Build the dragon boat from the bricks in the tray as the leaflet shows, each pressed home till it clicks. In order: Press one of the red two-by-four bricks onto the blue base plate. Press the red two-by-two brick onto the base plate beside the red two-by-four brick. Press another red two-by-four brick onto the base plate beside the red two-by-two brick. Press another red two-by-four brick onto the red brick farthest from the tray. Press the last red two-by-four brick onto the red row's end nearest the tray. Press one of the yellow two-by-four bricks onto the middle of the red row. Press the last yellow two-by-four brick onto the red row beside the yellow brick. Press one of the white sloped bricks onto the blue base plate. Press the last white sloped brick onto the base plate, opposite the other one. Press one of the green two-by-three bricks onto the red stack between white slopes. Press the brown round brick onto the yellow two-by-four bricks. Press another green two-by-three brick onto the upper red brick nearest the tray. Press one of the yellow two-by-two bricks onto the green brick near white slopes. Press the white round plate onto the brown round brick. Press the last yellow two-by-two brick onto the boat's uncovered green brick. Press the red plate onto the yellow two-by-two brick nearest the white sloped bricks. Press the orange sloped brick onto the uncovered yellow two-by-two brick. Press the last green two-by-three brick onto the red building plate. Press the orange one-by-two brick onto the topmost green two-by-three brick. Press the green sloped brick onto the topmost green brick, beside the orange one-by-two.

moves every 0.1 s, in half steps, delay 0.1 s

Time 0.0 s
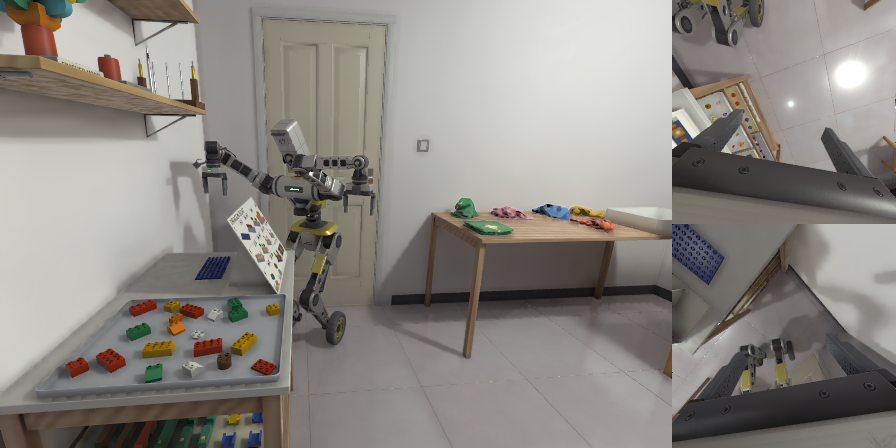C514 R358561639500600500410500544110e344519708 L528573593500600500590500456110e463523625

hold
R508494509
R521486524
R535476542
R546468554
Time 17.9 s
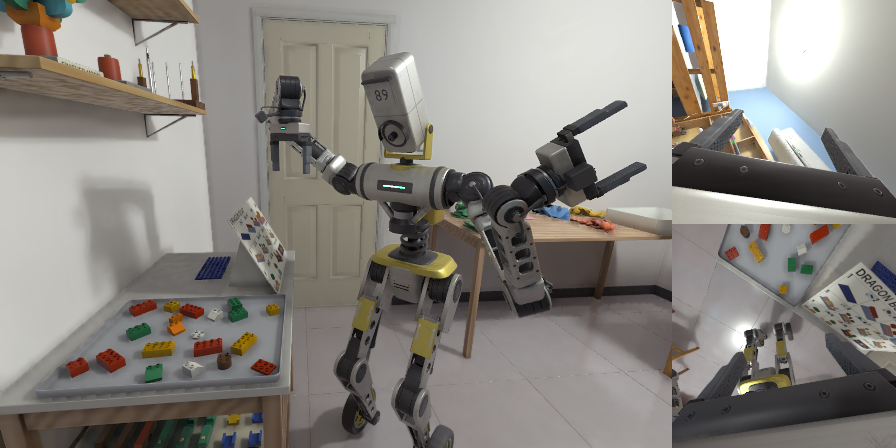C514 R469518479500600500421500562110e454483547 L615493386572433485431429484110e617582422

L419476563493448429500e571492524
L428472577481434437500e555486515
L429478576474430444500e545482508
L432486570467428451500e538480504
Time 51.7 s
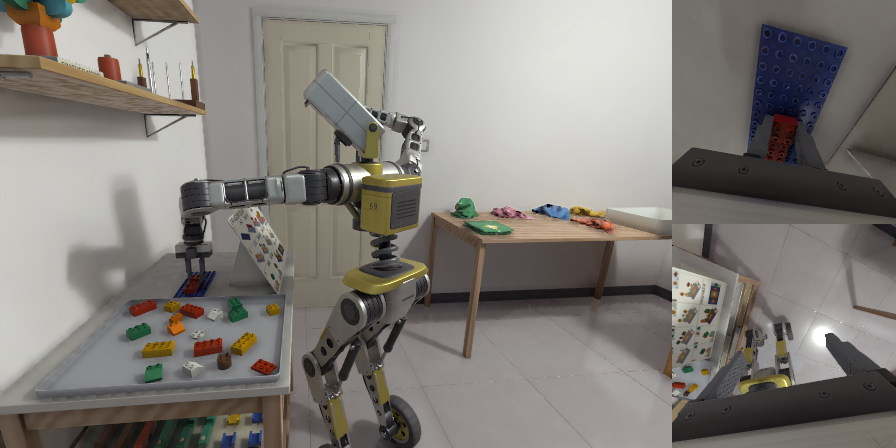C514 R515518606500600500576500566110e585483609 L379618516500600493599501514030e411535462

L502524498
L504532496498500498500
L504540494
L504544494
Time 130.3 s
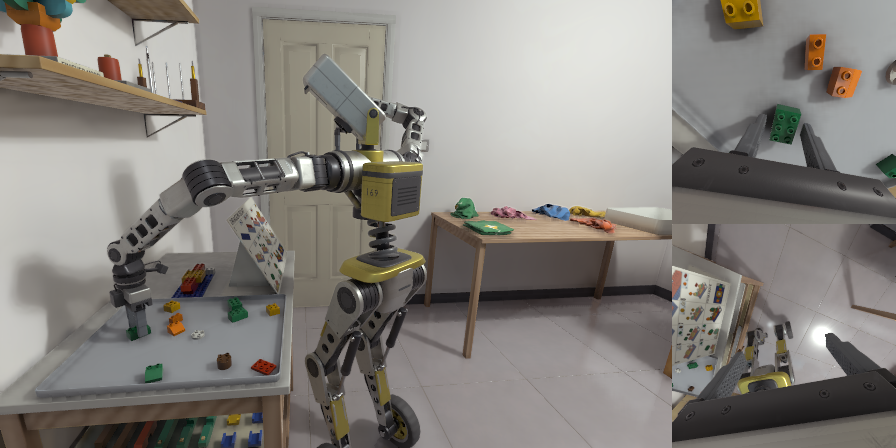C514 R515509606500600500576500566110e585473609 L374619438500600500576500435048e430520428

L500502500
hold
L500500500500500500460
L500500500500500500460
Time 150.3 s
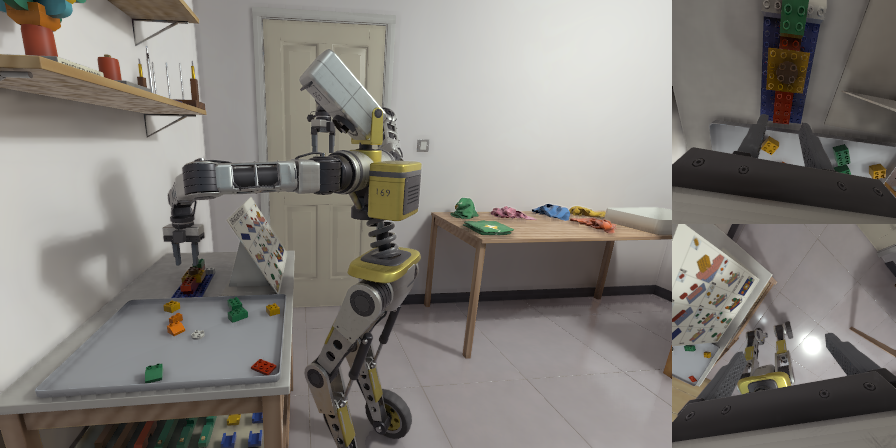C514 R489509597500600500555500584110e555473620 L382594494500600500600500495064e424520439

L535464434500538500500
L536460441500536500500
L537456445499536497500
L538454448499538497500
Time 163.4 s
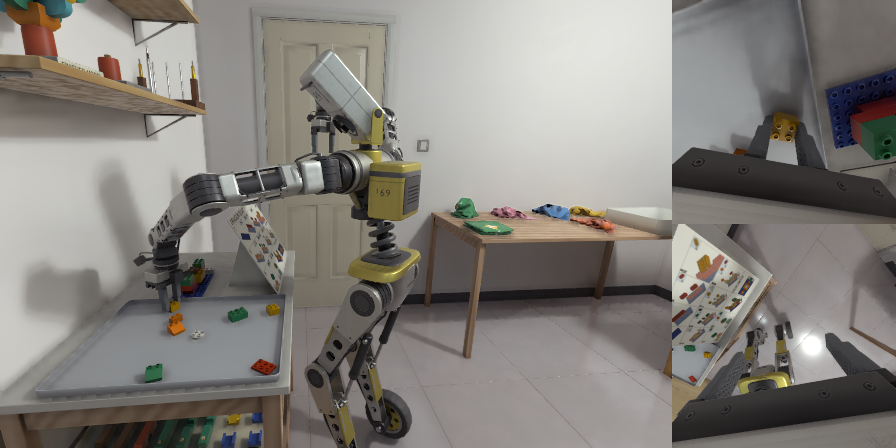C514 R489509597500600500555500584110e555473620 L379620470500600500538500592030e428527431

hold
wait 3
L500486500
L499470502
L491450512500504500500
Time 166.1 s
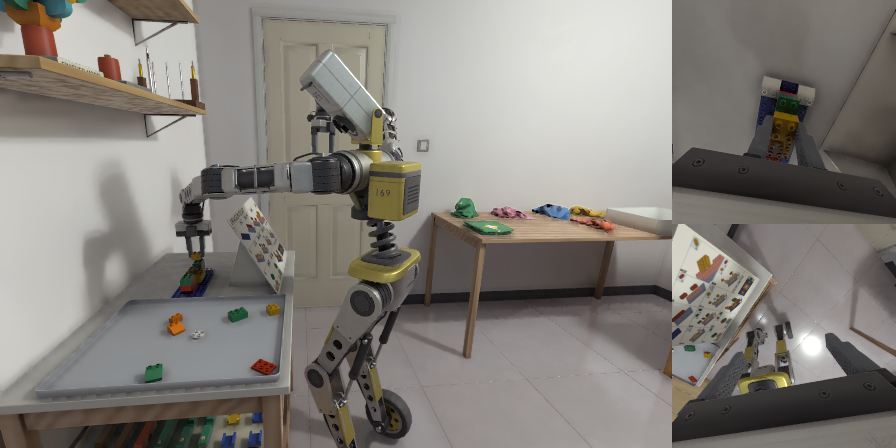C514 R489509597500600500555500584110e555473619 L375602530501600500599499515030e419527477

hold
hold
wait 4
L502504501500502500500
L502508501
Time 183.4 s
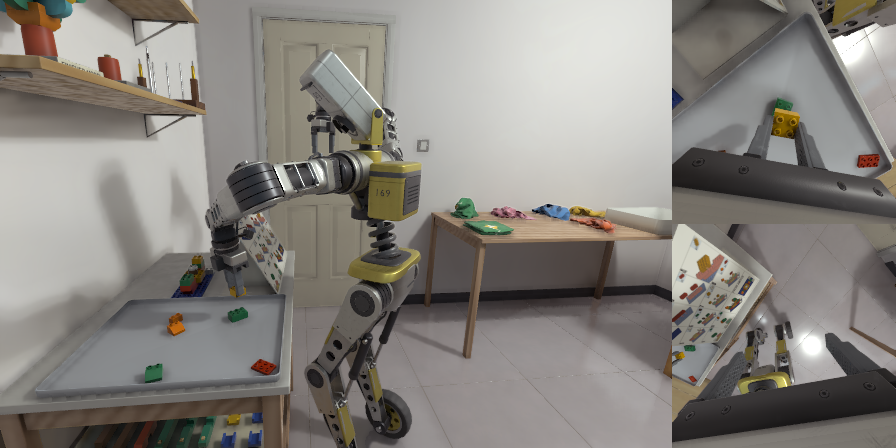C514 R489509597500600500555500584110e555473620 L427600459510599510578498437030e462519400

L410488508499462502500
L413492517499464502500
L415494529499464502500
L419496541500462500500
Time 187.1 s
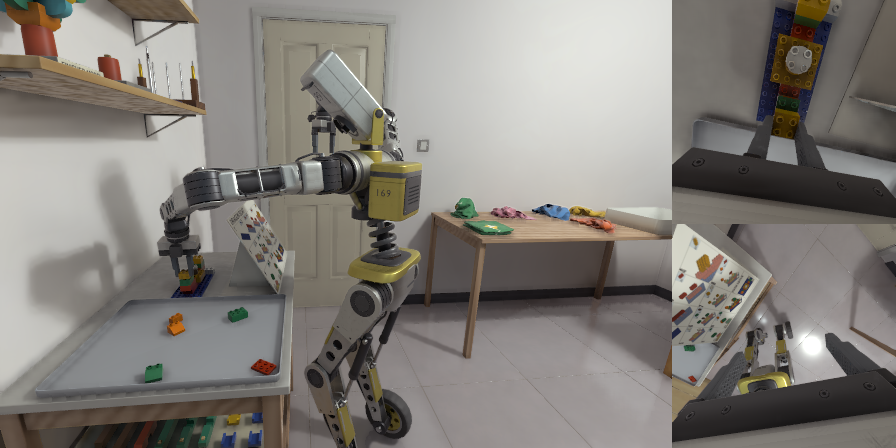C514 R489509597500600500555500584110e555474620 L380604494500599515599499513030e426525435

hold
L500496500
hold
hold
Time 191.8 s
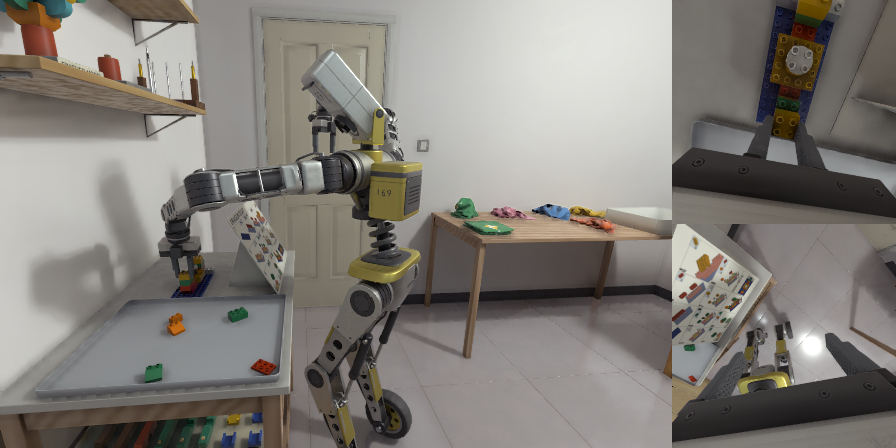C514 R489509597500600500555500584110e555474620 L380605494498599514599500513030e426526435

L503496499500500500500
hold
L500496500
hold
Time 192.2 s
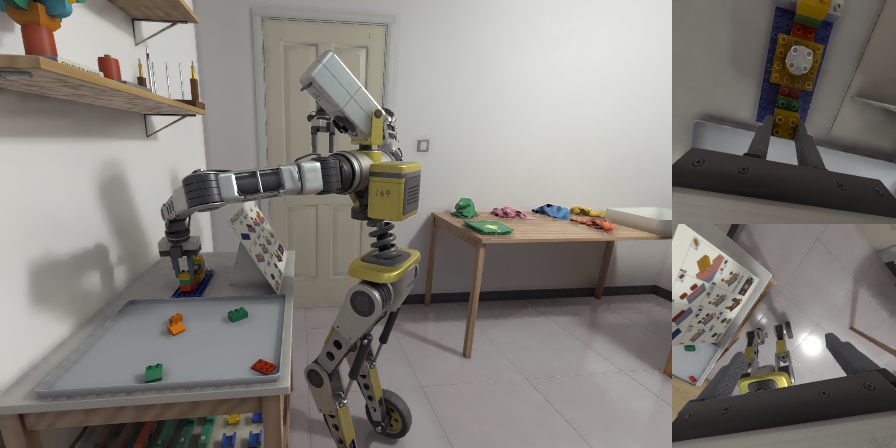C514 R489509597500600500555500584110e555473620 L380604494499599514599500513030e426526435

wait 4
L500502500
L500506500e499494502
hold
L500500500500500500514
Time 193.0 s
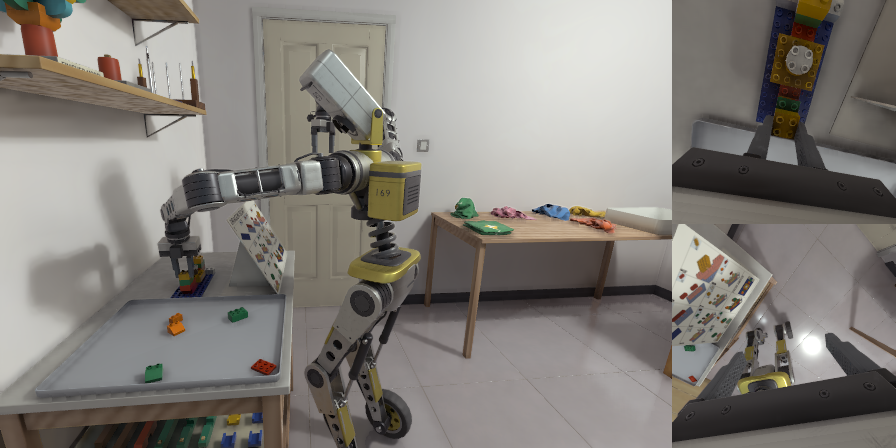C514 R489509597500600500555500584110e555473620 L380605494498599514599500513030e426525435

hold
hold
hold
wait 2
L500488500
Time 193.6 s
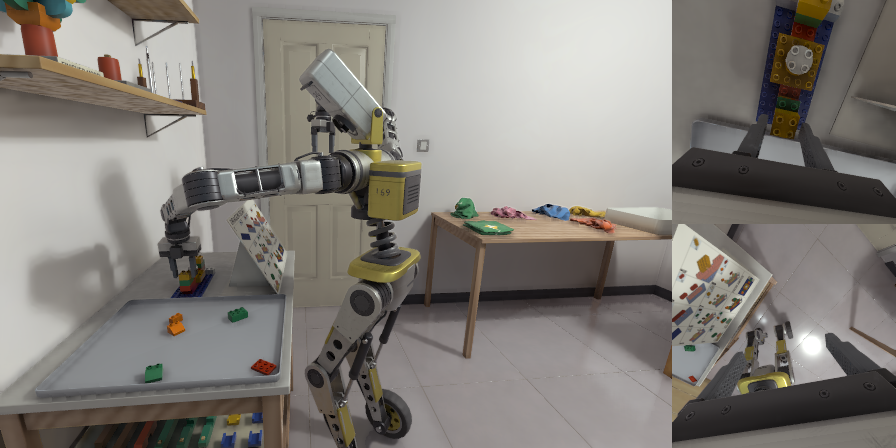C514 R489509597500600500555500584110e555473620 L380605494499599514599500513044e426525435

L501474498
L507468492500498500500
L517470483498494499500
L535478462499488497500
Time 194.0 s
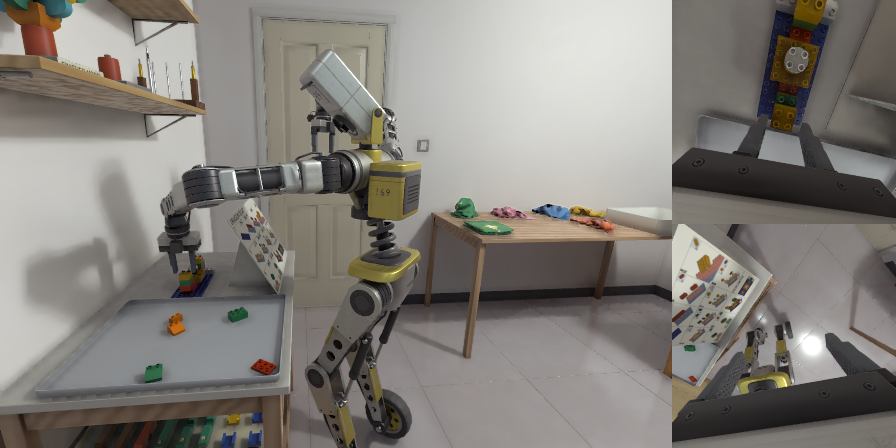C514 R489509597500600500555500584110e555473620 L382599492498599513599500515044e427523431

L553486443499482497504
L567494427499476497500
L571496422497474497500
L574498418498474495500
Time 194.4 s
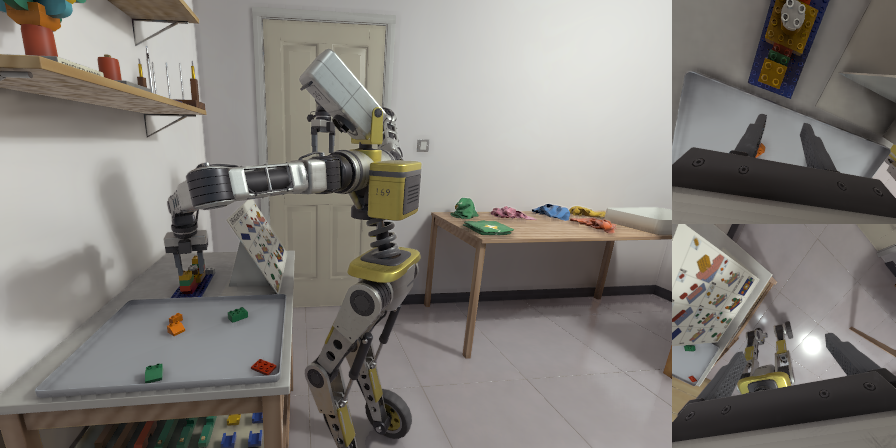C514 R489509597500600500555500584110e555473620 L395596477498599512595498531048e439521416

L574500418498474495500
L574502420497474497500
L574500420497474497500e590494445
L572502420497474497500e596496448
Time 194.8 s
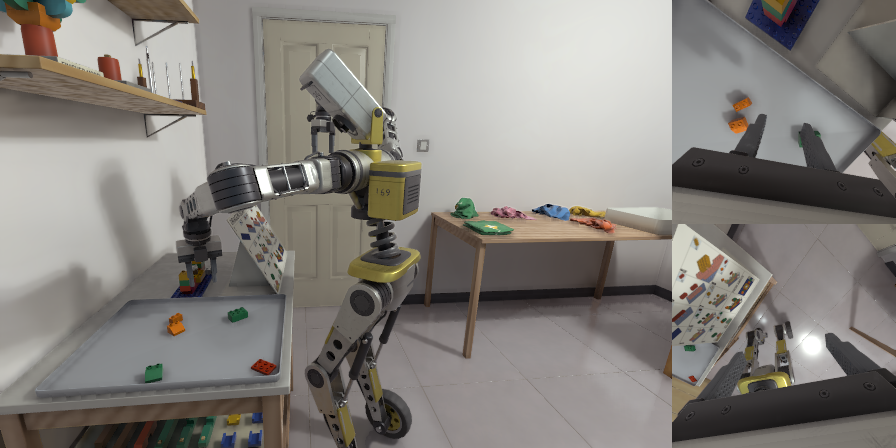C514 R489509597500600500555500584110e555473620 L412596460498599510587497549048e457519402

L572502420497474497500e599496455
L574504420497474497500e604490465
L574506420497474497500e605484474
L574508418495476496500e604484484
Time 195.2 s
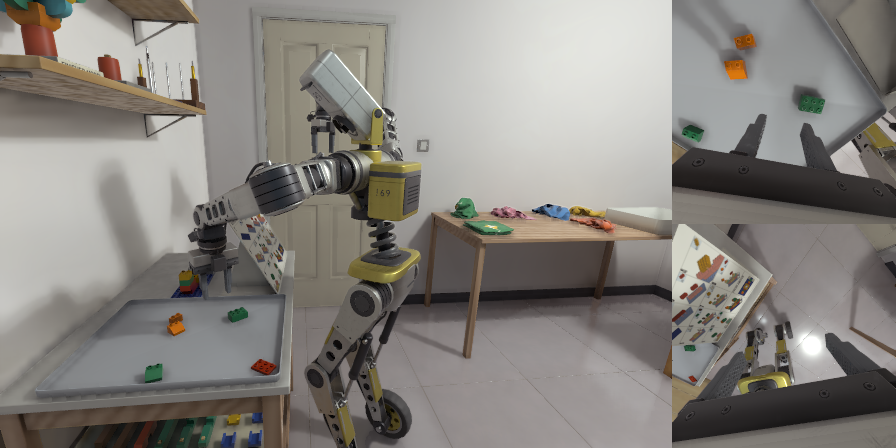C514 R489509597500600500555500584110e555473620 L427597442498600507575497566048e480517394

L574508418495476496500
L574510418495474496500
L572512420496474499500e599476508
L571516422496474499500e582470515
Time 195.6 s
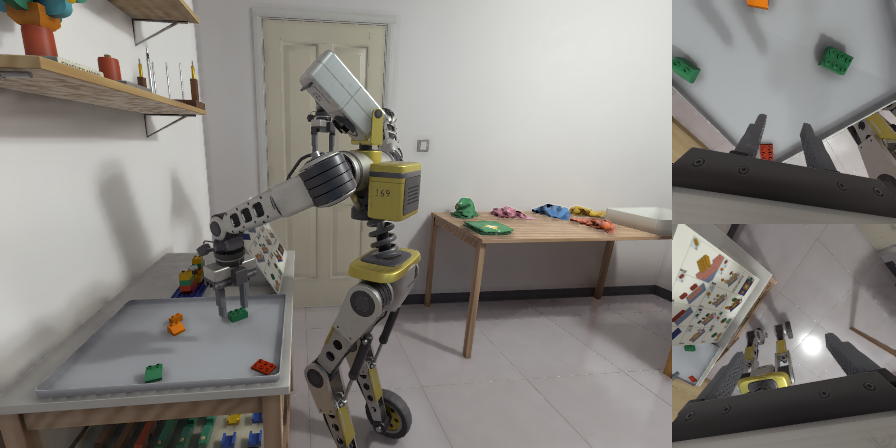C514 R489509597500600500555500584110e555473620 L443599425499600504562498579048e502512394

L570522423494476498500e551444517
L565530428494478498500e514430516
L555536437496480499500e485438512
L537538458498486499500e471464504
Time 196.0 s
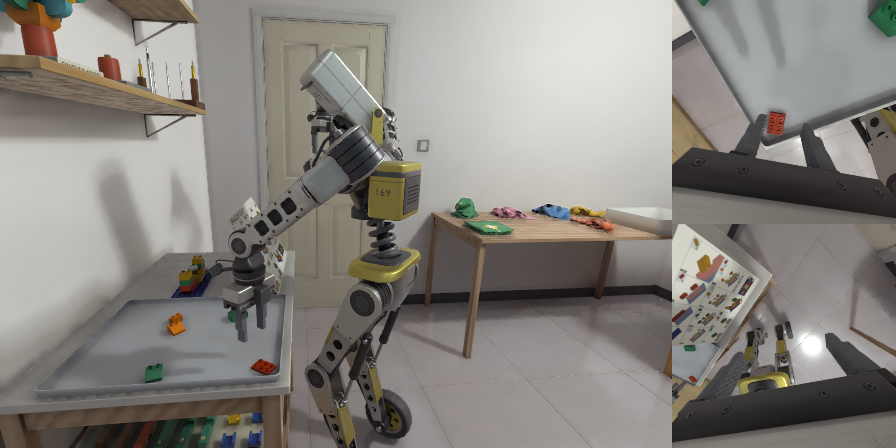C514 R489509597500600500555500584110e555473620 L457605409499600501547500588048e508500397

L520536480498494499500e465486498
L507526492498498499500e465494496
L501514498e475494497
L500504500e487496500
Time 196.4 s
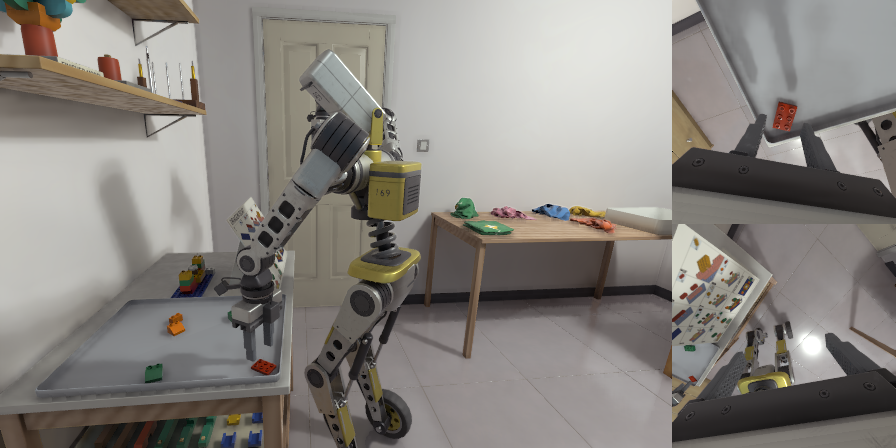C514 R489509597500600500555500584110e555473620 L460611406500600500545500590048e501497397

hold
hold
hold
L499516502e480504497
L499532504500502500500e457508495
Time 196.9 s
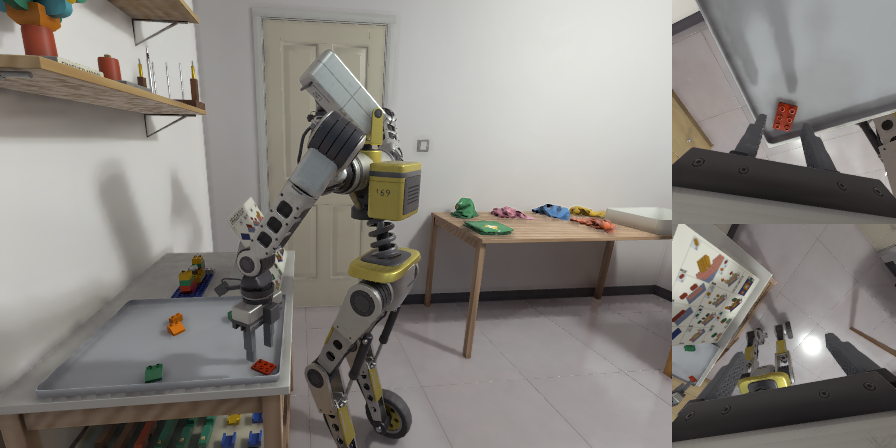C514 R489509597500600500555500584110e555473620 L460611406500600500545501590048e499497396

L501540504
L501538503500502500500
L500528500
L500516500
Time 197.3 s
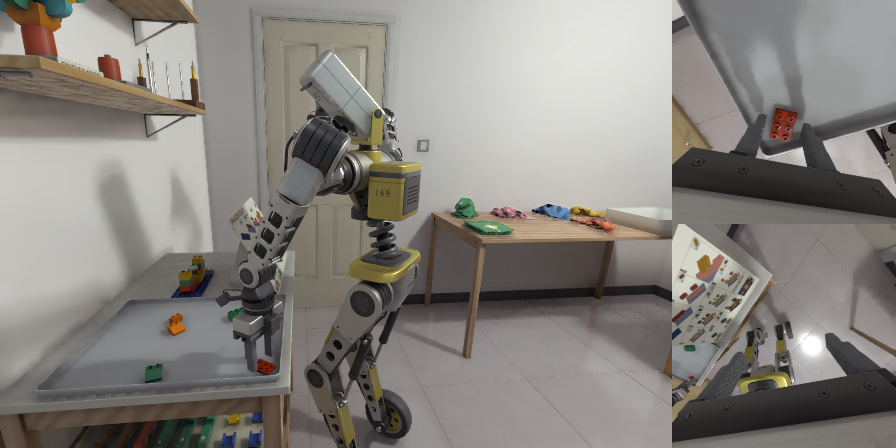C514 R489509597500600500555500584110e555474620 L460620407500600500546500589048e492502395

hold
hold
hold
L500500500500500500460
L500500500500500500460
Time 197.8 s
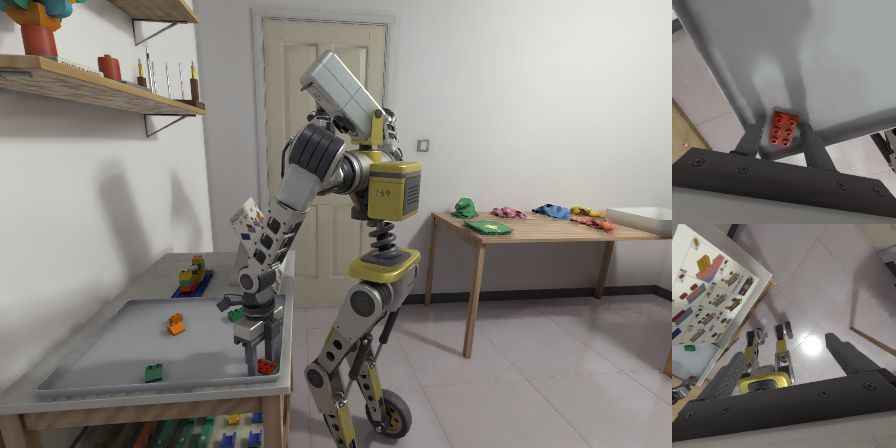C514 R489509597500600500555500584110e555474620 L460621407500600500546500589048e492502395

L500500500500500500460
L500500500500500500490
L500500500500500500490
L500500500500500500490
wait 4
L498486499
L496470501
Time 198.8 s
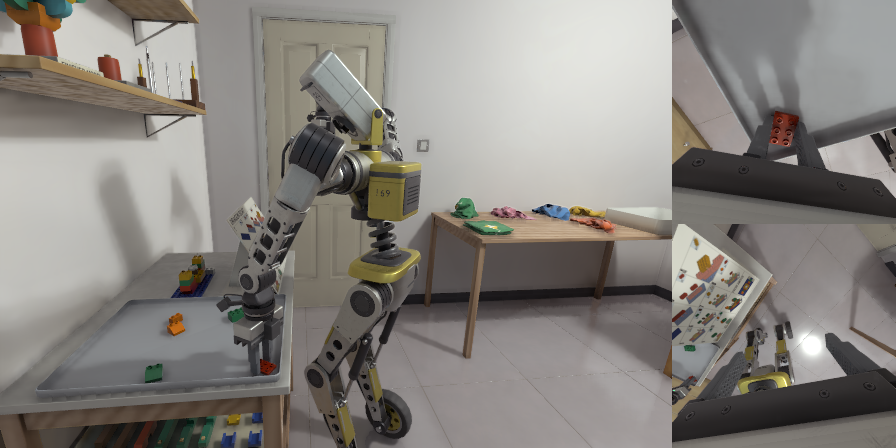C514 R489509597500600500555500584110e555474620 L460621407500600500546500589030e492501395

L486452510500504500500
L468442518500506500500
L444442531501510498500e496482505
L427448544501514498500e481498499
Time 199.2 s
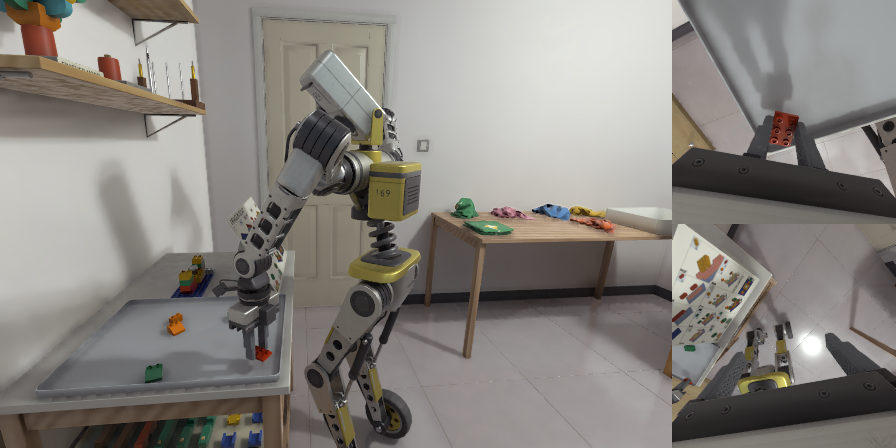C514 R489509597500600500555500584110e555473620 L455610410500600500549500587030e494495397

L416458555500516500500e461512496
L413466558500518500500e448520496
L412474562502518501500e439530497
L415478565502518501500e434536499
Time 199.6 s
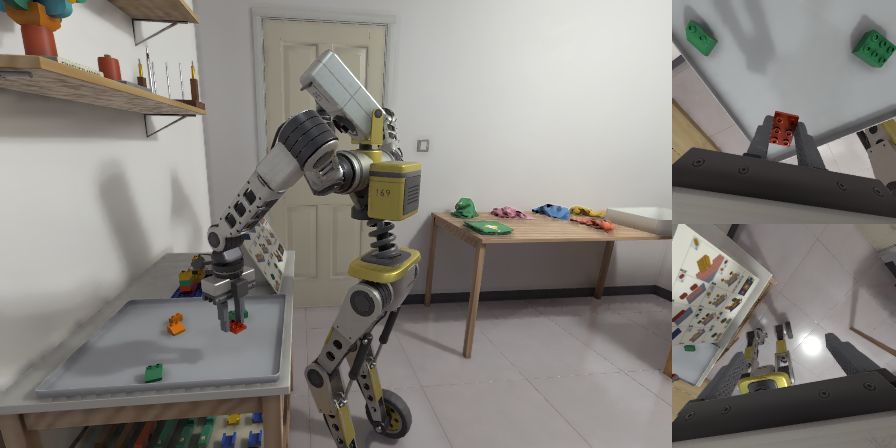C514 R489509597500600500555500584110e555474620 L437601421500600500559500580030e483499396

L415482569499518502500e426540505
L418484572499520502500e421544512
L421488576500520500500e419546517
L425490577500518500500e422548523
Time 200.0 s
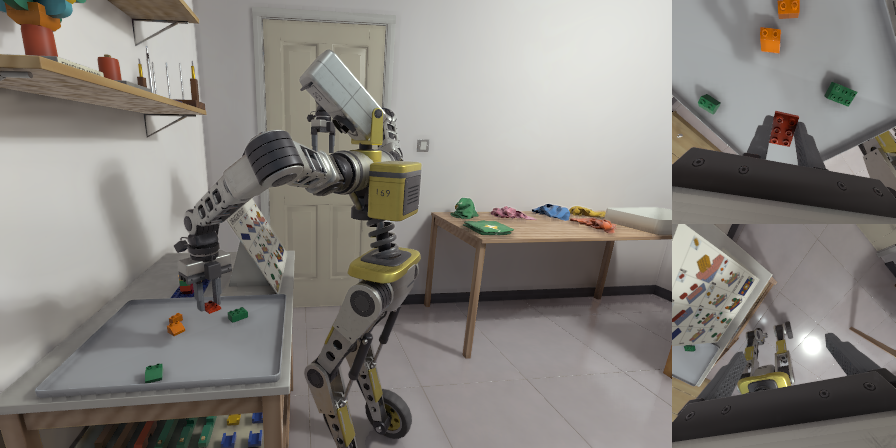C514 R489509597500600500555500584110e555473620 L417597439500600500572500570030e466509398

L428492580499518502500
L431492585501520503500
L434492589500520500500
L437494590500520500500
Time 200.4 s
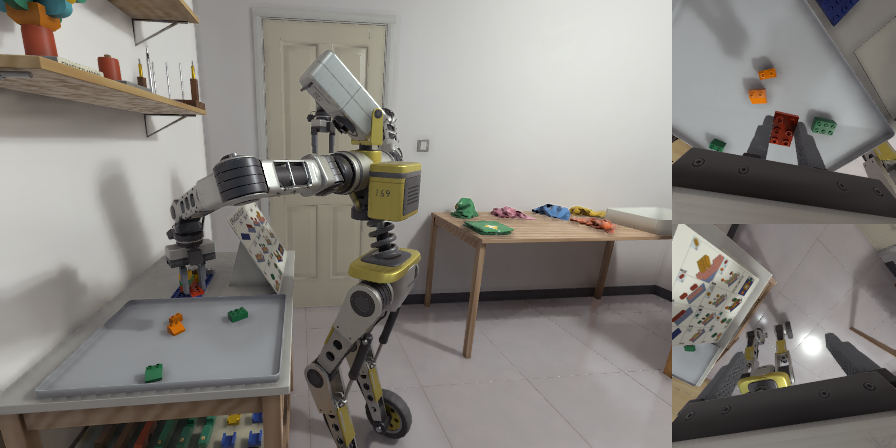C514 R489509597500600500555500584110e555474620 L404595455500600500580500560030e449520407

L441496591499520502500
L447496593501520503500
L450498597500520500500e436530577
L453498600500520500500
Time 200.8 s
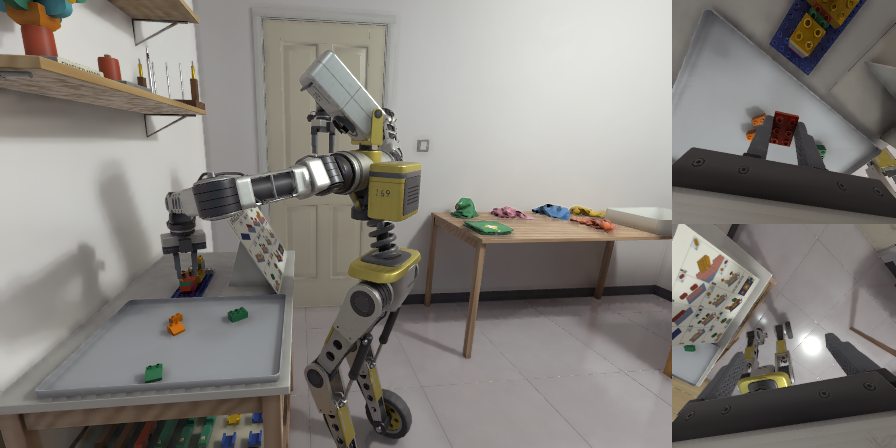C514 R489509597500600500555500584110e555473620 L391594475500600500588500548030e434528422

L457498601499520502500
L463502602501518503500
L466500605502518501500
L470502606500518500500
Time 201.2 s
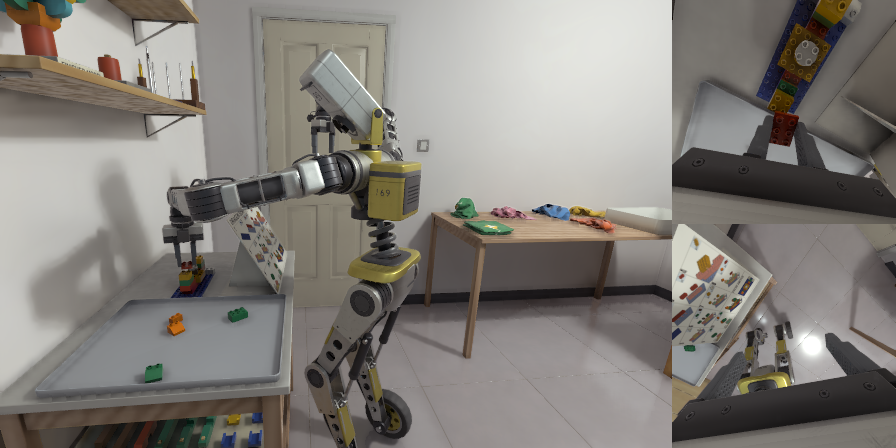C514 R489509597500600500555500584110e555473620 L382594497500600500594500535030e424533442

L474502606499518502500
L479504605499518502500
L480504601502518501500
L485508593502516501500
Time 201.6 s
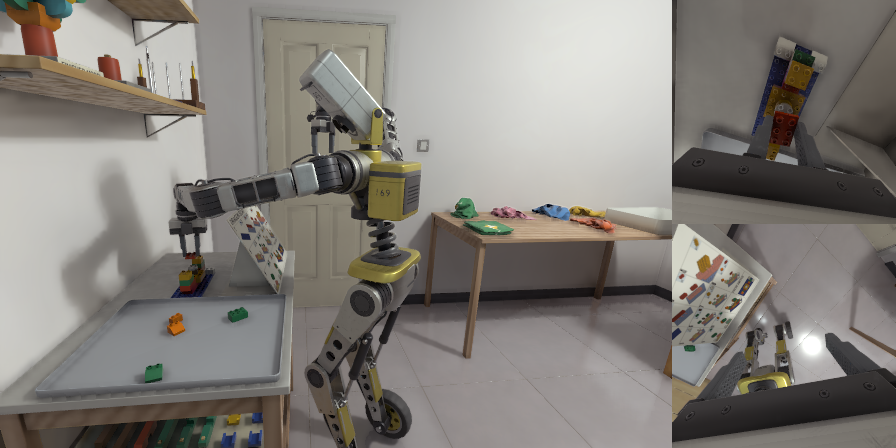C514 R489509597500600500555500584110e555473620 L377595520500600500598500521030e420535465

L491512571501512503500
L494516545499508502500
L497514520
L498510506
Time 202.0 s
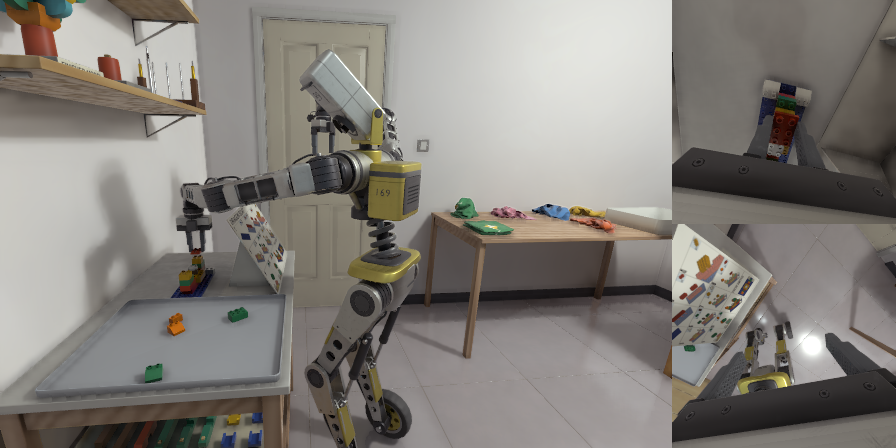C514 R489509597500600500555500584110e555473620 L375597533500600500599500513030e420536478

hold
hold
hold
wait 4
L502504501503500499500
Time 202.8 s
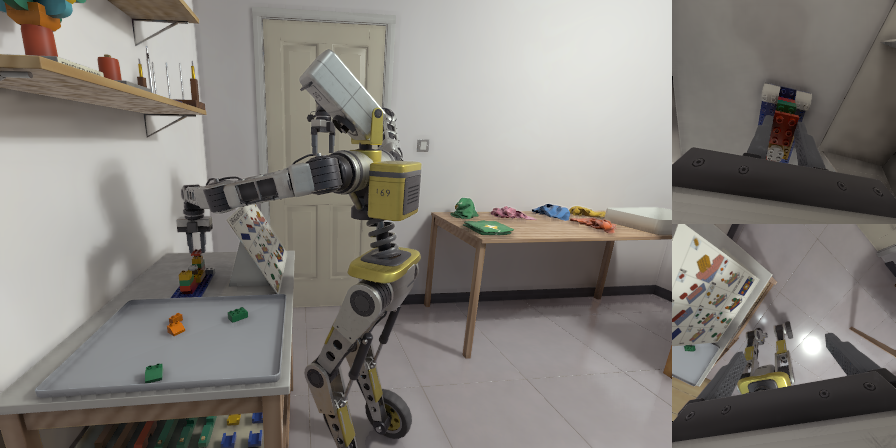C514 R489509597500600500555500584110e555473620 L375598534500600500599500513030e420536478

L502508501504498499500
L500510500
L500512500
L502518501
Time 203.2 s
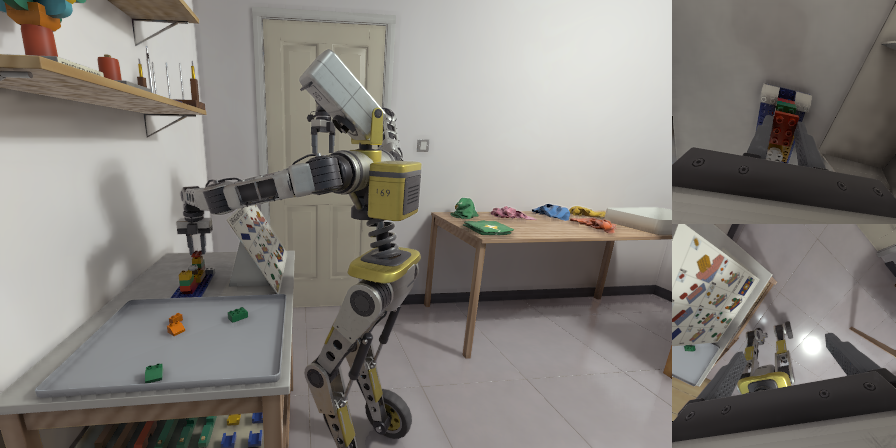C514 R489509597500600500555500584110e555473620 L375601534500600502599500514030e421537477

L503524499
L503528497498502499500
L503532497
hold
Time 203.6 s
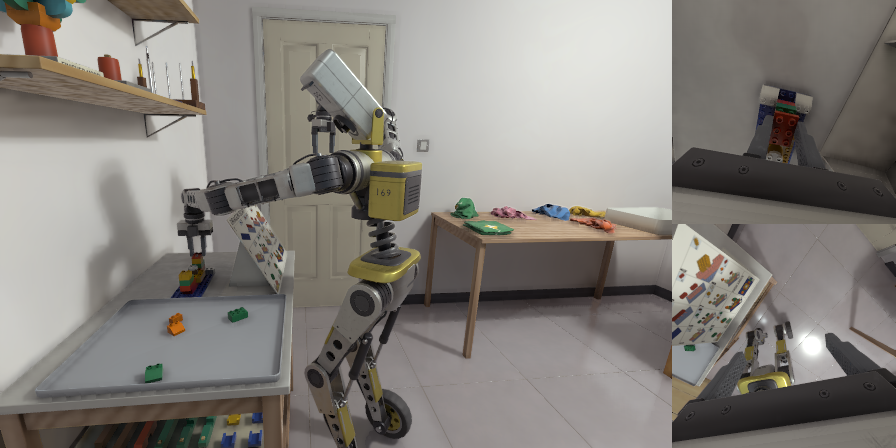C514 R489509597500600500555500584110e555473620 L375601534499600502599501514030e421538478

hold
L504534495
hold
L503530497
L503518499499500497500
L500504500499500497513
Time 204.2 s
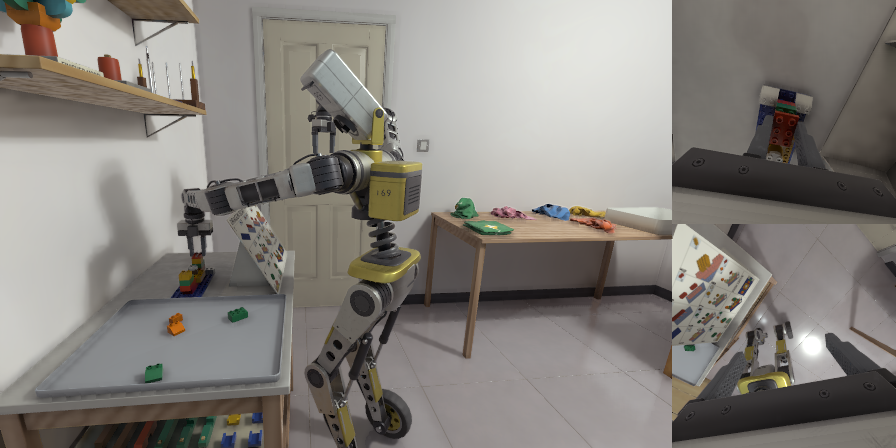C514 R489509597500600500555500584110e555473620 L375601534499600502599501514031e421538477

L500500500
L500498500500500500500
hold
hold
